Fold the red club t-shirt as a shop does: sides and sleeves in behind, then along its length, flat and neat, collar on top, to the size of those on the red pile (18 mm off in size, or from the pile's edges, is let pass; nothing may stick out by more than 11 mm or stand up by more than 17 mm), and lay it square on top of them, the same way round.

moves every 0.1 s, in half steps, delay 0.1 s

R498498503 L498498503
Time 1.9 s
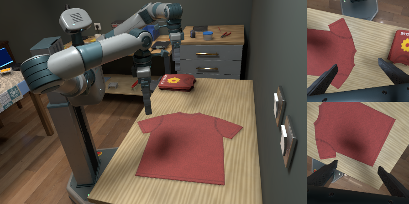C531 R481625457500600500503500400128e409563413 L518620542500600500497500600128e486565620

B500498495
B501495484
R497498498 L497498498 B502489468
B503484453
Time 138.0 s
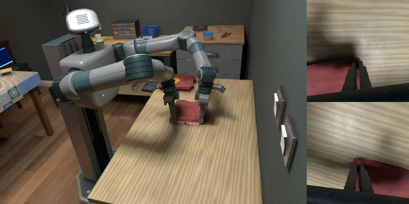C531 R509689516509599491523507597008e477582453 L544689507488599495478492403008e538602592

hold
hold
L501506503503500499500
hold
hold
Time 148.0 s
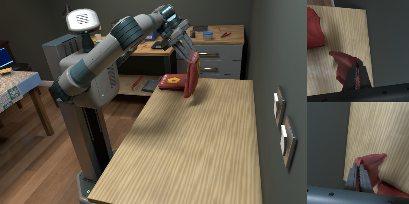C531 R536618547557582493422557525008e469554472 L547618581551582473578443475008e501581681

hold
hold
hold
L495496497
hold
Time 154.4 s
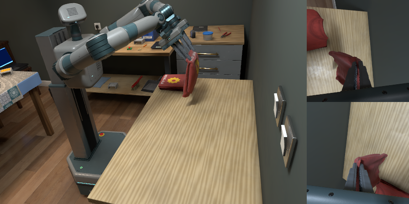C531 R536618549558582493422557524008e434571497 L546618583551582473579443476008e481566681

R511498454500502500500 L515498455 B490509505
R510498456500502500500 L514498457 B491508505
R510496459500504500500 L513496458498502499500 B492508505
R511498462 L514498461 B492508504
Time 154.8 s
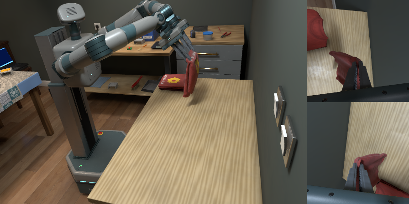C531 R535618549558582494422557524008e431573500 L546618583552581474578443476008e478567680

R510498463 L514498464500502500500 B492508504
R508496467498502499500 L510496466500502500500 B492507504
R507496468 L509496468 B493506504
R507498468e498504496 L509496468498502499500 B493506503
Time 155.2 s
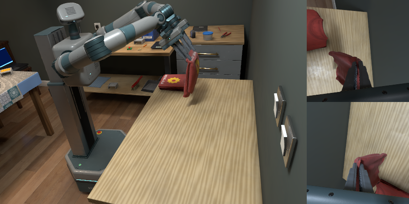C531 R536618550557582494421557524008e429574503 L546618583551582474579443476008e475569678

R508498469500502500500 L510498471e499508461 B494506503
R508498474 L508498474 B494505503
R506496480 L507496478 B495504503
R504498479 L506496480 B495504502
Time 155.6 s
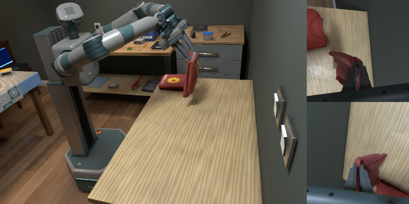C531 R536618549557582493422557524008e427575506 L546618583551582473579443476008e472570677

R505498482 L505498482500502500500 B496504502
R504498483 L506498484 B497504502
R503496488498502499500 L505498489 B497503502
R502496489 L504498491 B497502501
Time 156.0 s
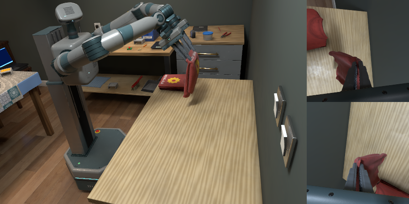C531 R536618549558582494421557524008e426575507 L546617583551582473579443476008e470570675

R501496491 L501498491 B498502501
R498496492 L498496492
R499498497500500500500 B499501500
hold
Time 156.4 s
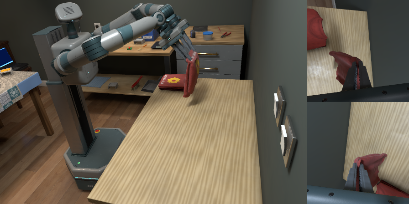C531 R536617548558581493422558524008e426575508 L546617582551582473579443476008e469571674

hold
hold
R499496502
hold
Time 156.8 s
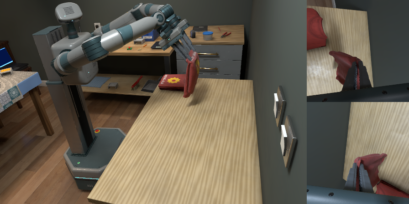C531 R536618548558581493422557524008e425576508 L546617582551582473579443476008e469571674

hold
hold
hold
hold
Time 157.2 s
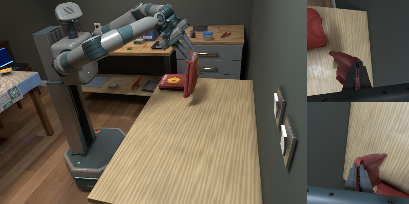C531 R536618548558581493422557524008e425576508 L546618582551582473579443476008e469571674

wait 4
R503498509 L505498511
R509500518498502499500 L514500519498502499500
R518500527 L523502527
R526502534 L528502533499502497500
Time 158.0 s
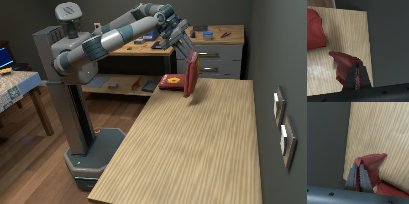C531 R536618549558581493422557525008e426576509 L547618583551582473578443476008e469571675

R531502537499500497500 L532502538
R534502539 L534502539499500497500
R534502542 L536502543
R537504546499500497500 L538504547499500497500
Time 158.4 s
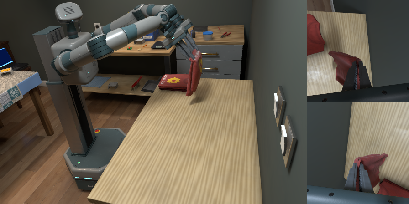C531 R541618554558581493422558525008e431576514 L552618588552581473578442475008e471573678

R541506551 L541506551
R541508554498500496500 L542508552499500497500
R543508555 L543510555498498496500
R542510557498500496500 L543510558
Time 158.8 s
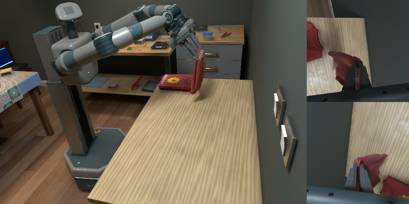C531 R548620561559581492423559525008e436576521 L559620595553580472577441475008e472576681

R542514559498500496500 L541514558498500496500
R541516561499500494500 L539516560498500496500
R539518560499500494500 L538520562499500494500
R537520560 L536520562
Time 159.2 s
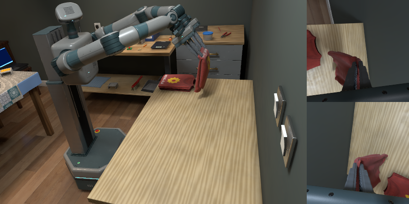C531 R555622569560580492424560524008e442578530 L566622603554579472576440476008e474579687

R532522560498498496500 L533520563
R529522560498498496500 L529522560499500497500
R527522557 L526524558
R523524556498500496500 L524524554499500497500
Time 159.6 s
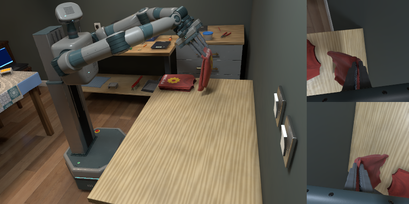C531 R561626579561578491425562524008e447581539 L572626613555578471575438476008e475582693

R521524552 L519524554
R516522549499500497500 L516524549
R513520545 L513522545
R510520543 L511520541
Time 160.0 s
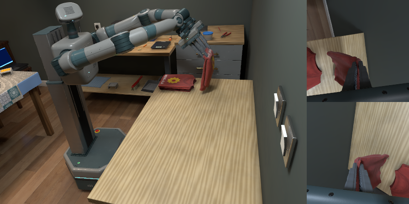C531 R566630587562578491426563523008e451583547 L576630621556578471574437476008e476585699

R507520536 L509516537
R506516530 L507514533
R503510521 L502510523
L499504512
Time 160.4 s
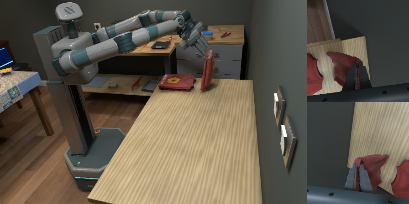C531 R568633593562578491426563523008e453585553 L578633627556578471574437476008e477587703

hold
L497498501
hold
hold
hold
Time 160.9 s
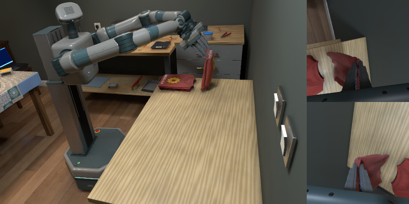C531 R568634595563577491426563523008e454586554 L579634629556578471574437476008e477588704

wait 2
R490498501 L490498501
R483498503 L483498503
R478498504 L477498506
R474496507 L473496508
R471496507 L471496507
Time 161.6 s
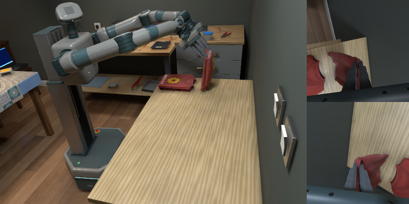C531 R567634595563577491426563523008e453585553 L577634629556578471574437476008e476587706

R468498508e495490489 L470496509
R468500508 L468498508
R466500508 L467498509
R465500510 L465500510
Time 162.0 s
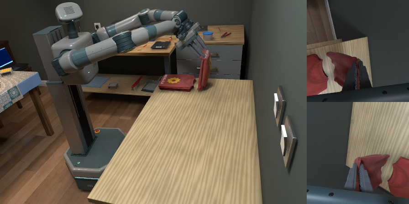C531 R563634597563577491426563523008e452583550 L573634630556577471574437476008e475586711

R463500509 L463500512e491490525
R462500511 L462502511
R460500509 L461500512
R459502511 L459502511
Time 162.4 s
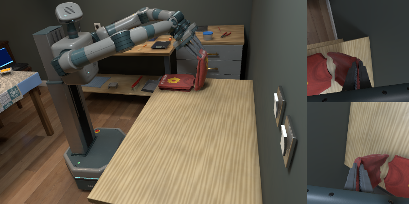C531 R557634598563577491426563523008e451581548 L568634632557577471574437476008e474584716

R459502511 L459502511
R458504513 L458504513
R456504512 L456504512
R456506512 L455506513
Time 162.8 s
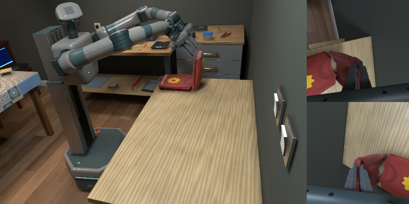C531 R551635600563577491426563523008e449580545 L562635634556577471574437476008e472583721

R453508512 L453508512
R453510512 L453510512
R453512512 L453512512
R453514512 L453514512
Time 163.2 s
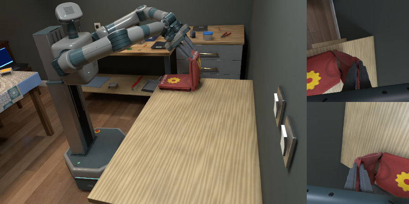C531 R545636603563577491426563523008e448579543 L556637637557577471574437476008e470582727

R453516512 L452516514
R453518512e497496493 L452518514e488500526
R452520511 L452518514
R451520513 L452520511
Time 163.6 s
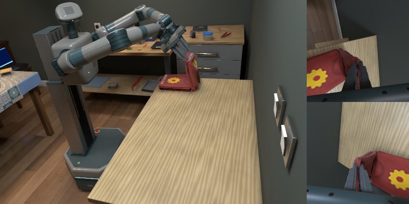C531 R538639605563577491426563523008e447578541 L549639639556577471574437476008e468582732

R451522513 L452520511
R453524512 L453524512
R453524512 L453524512
R453526512 L453526512
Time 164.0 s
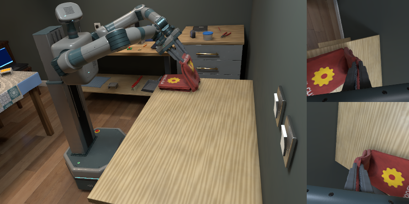C531 R531643607563577491426563523008e447578540 L542643641557577471574437476008e466582737

R453526512 L453526512
R455526511 L455528513
R456528512 L456528512e493512522
R457530510 L456528512e493508517
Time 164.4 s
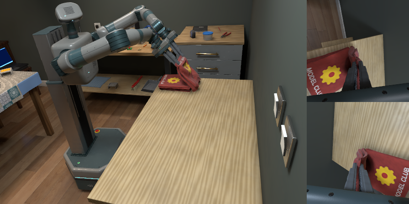C531 R524647610563577491426563523008e447578540 L535647643556577471574437476008e465584741

R457530510 L457528510
R459530511 L457528510
R459530511 L459530511
R460530509 L462530511
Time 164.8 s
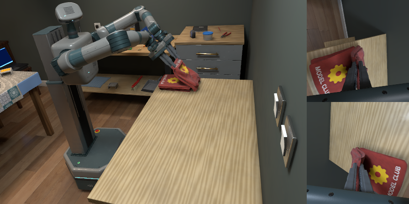C531 R518652612563577491426563523008e447580540 L528652645556577471574437476008e463586744

R463530509e506510509 L462530511
R463530509 L463530509
R463530509 L463530509
R465530510 L466530508
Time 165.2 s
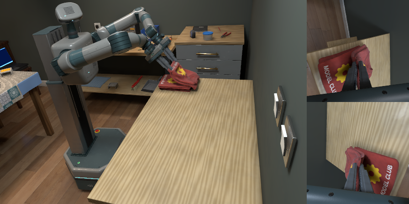C531 R512657613563577491426563523008e448581541 L523657647556577471574437476008e463588747

R466530508 L466530508e502544516
R467530507 L468530508e503560521
R470530506 L468530508e503568521
R471528507 L471528507e501562520
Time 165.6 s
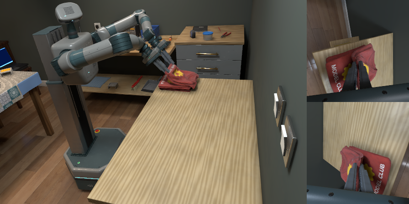C531 R507662615563577491426563523008e449583542 L518662649556577471574437476008e463594750

R471528507 L472528506e501552513
R472528506 L474526507e499548512
R472528506 L475526505e498544513
R475526505 L475526505e499544509
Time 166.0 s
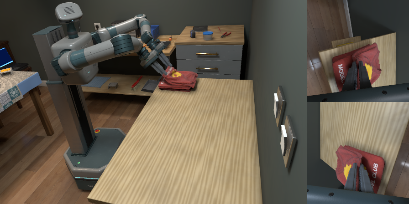C531 R503667617563577491426563523008e451586543 L514667650556577471574437476008e463603753

R478524504 L478524504e498540511
R481522504 L478524504e498542511
R481522504 L481522504e498540506
R481522504 L482522502e498540506
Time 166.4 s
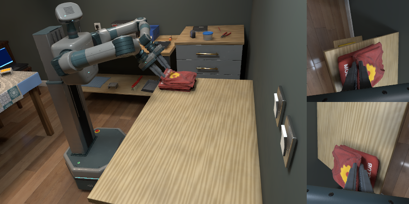C531 R500671618563577491426563523008e452588545 L510671652556577471574437476008e462609754

R482522502 L483522503e497540508
R484520502 L483520503e498538506
R486516503 L484516502e496534507
R489512502 L489510502e498524503
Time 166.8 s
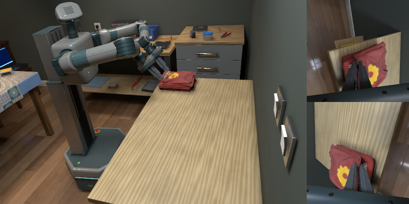C531 R497675618563577491426563523008e453590546 L508675652556577471574437476008e462615756

L493504500
L496502499
hold
hold
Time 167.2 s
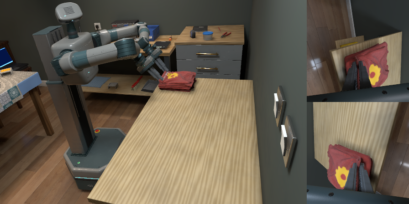C531 R496677619563577491426563523008e453592547 L507676653556577471574437476008e461618756

R496500499 L496500499
R494502498 L493502500e499516502
R491504499502500501500 L490504501e498526499
R488506499501500503500 L490506501501500503500e498530499
R486506500 L487508501e497532501
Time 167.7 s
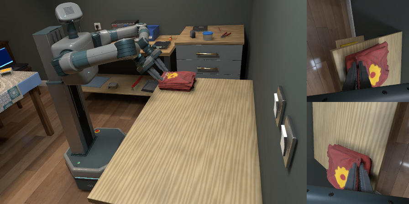C531 R496677619563577491426563523008e453592547 L506677653556577471574437476008e461620756

R486508500501500503500 L487510501501500503500e497528501
R486508500501500503500 L486508500501500503500e497530501
R486508500 L486508500e498526499
R486506500501500503500 L487508501501498506500e501520496
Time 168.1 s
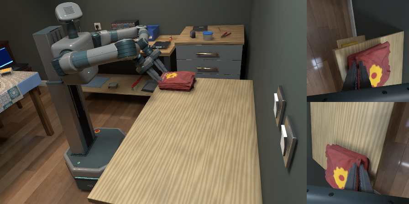C531 R494678619562578491425562524008e454593547 L505678653556578471575438476008e460624757

R488506499 L487508501
R491504499501500503500
hold
hold
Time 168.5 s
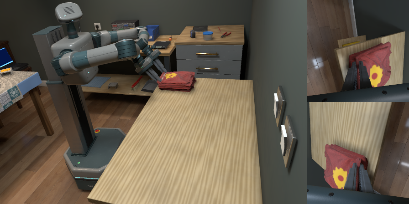C531 R493679619561578491425561524008e454593547 L504679653555578472575439477009e460626757

R496502499
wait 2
R498498499501500503505 L496502499501502503505
R499494497501500503517 L498498499501502503517
R505488496 L502490497502500501500
R505486496 L505484496
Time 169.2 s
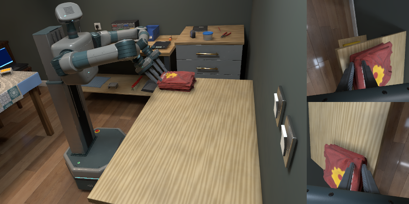C531 R493679620561579491424561524025e454593547 L503679653554579471576439476026e460626757

R505488496 L503488495
R501492498
R493496500502500504500 L494494498501500506500
R486496503503500509500 L487496501502500508500
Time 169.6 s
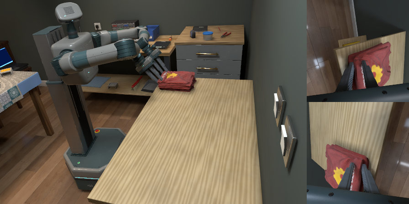C531 R494677619560579492424560524026e453592546 L504678653554579472576440476026e461625756

R482496502504500512500 L482494502504500512500
R481496504504500512500 L481496504504500512500
R479496503504500512500 L481496504504500512500
R479496506504500515500 L479496506503500514500
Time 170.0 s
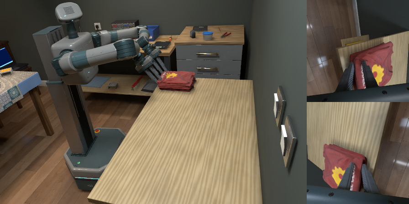C531 R492677620556582493421556525026e453592545 L502677654550582473579444475026e461624756

R478496504504500515500 L478494504504500515500
R478496504504500515500 L478494504504500515500
R481490504504500515500e495490489 L479490503504500515500
R481484504504500515500 L479484503504500515500
